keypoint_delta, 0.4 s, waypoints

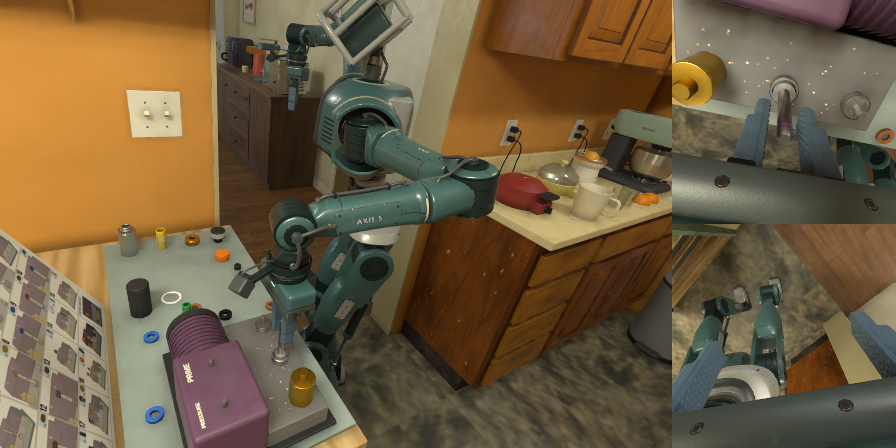R -114 258 1309, 0 100 0, -2 0 100, 110. L -30 472 474, -1 100 0, -52 0 86, 24. Base. Camera 604, 6 47 88, 99 -13 0

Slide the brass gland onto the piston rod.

R500500500 L486451510499499521499500479
